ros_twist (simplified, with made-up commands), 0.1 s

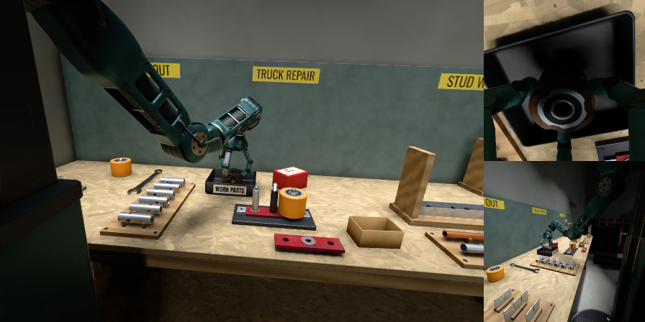R 530 -233 54, 0 0 -100, -75 -66 0, 66, tips 0 -43 152, 34 20 152, -37 21 152. Base. Camera -262 -258 335, 96 -1 -28, 0 -100 4

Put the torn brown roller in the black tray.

twist: {linear: {x: 0.000, y: 0.000, z: 0.000}, angular: {x: 0.00, y: 0.00, z: 0.00}}
gripper: {position: 0.054}
thumb: {thumb_x: 0.000, thumb_y: -0.121, thumb_z: 0.030}
index: {index_x: 0.150, index_y: 0.065, index_z: 0.055}
middle: {middle_x: -0.156, middle_y: 0.076, middle_z: 0.055}
cmd_vel: {linear: {x: 0.000, y: 0.000}, angular: {z: 0.00}}
